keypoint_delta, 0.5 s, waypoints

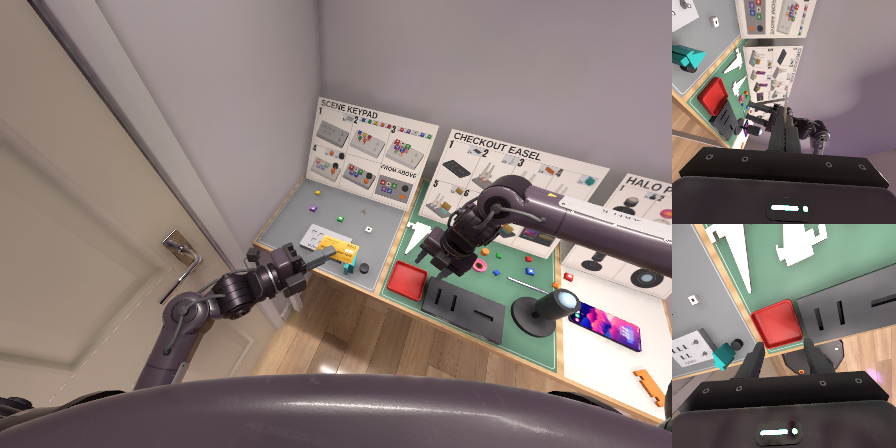R 245 621 305, -13 99 6, 74 14 -65, 56. L -14 499 279, 86 9 50, 0 -98 17, 0. Base. Head 0 54. Camera 753, 0 81 58, 100 0 0

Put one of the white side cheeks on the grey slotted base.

R587517434520495534433496486 L500500499501495502501504501 B500500500
